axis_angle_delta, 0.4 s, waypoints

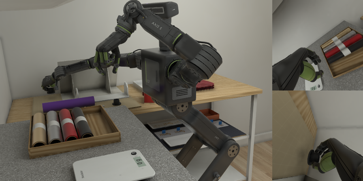R 534 -749 74, -19 -68 -71, 93 -35 8, 30, tips 15 24 124, 21 68 125, 4 69 126, -12 62 122, -28 64 109. L 402 287 376, 0 0 -100, -100 0 0, 26, tips 15 -26 124, 24 -67 125, 6 -67 125, -10 -40 66, -21 -39 60. Base. Camera 675 1234 579, -35 -89 -28, -92 38 -5

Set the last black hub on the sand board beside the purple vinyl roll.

right position: 1.9 6.7 3.9; rotation: -0.01 0.13 -0.99 0.4; gripper: 1.5; thumb: 0.1 1.7 -0.4; index: -0.1 -1.1 -0.3; middle: 0.1 -0.7 -0.2; ring: 0.0 0.0 0.0; little: 0.0 0.0 0.0
left position: 0.0 0.0 0.0; rotation: -0.61 -0.79 0.07 0.1; gripper: 2.6; thumb: 0.0 0.0 0.0; index: 0.0 0.1 0.0; ring: 0.0 0.0 -0.1; little: 0.0 0.0 0.0
base: 0.0 0.0 0.0
